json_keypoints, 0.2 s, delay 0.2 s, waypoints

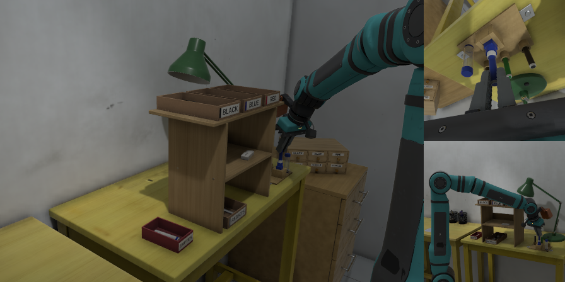R 698 0 107, 39 18 -91, -42 91 0, 10. Camera -338 393 451, 95 -14 -29, -14 -99 4
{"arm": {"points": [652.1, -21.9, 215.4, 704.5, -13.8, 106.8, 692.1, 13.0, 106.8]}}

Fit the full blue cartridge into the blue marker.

{"arm": {"points": [652.3, -22.7, 214.9, 709.0, -22.9, 106.3, 687.8, 21.9, 106.4]}}
